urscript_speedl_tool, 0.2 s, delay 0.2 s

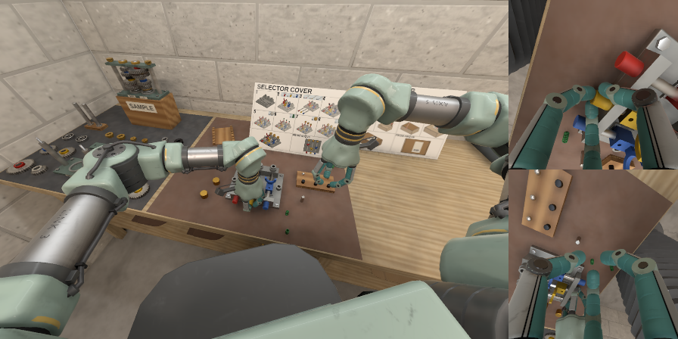R 217 385 326, 0 100 0, -27 0 -96, 23, tips 0 -20 147, 16 10 146, -16 9 146. L -17 522 323, 0 100 0, -74 0 67, 10, tips 0 17 146, 5 -3 146, -14 -11 146. Base. Head -12 46. Camera 1378, 0 72 69, 100 0 0

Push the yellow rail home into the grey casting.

speedl(in_tool([0.000, 0.000, 0.000, 0.00, 0.00, 0.00]), a=5) # right
rq_move(214) # right
set_thumb([0.000, 0.000, 0.000]) # right
set_index([0.000, 0.000, 0.000]) # right
set_middle([0.000, 0.000, 0.000]) # right
speedl(in_tool([0.000, 0.000, 0.000, 0.00, 0.00, 0.00]), a=5) # left
rq_move(226) # left
set_thumb([0.000, 0.014, 0.001]) # left
set_index([0.010, -0.007, 0.001]) # left
set_middle([-0.011, -0.009, 0.001]) # left
set_base([0.000, 0.000, 0.00])
set_head([0.00, 0.00])
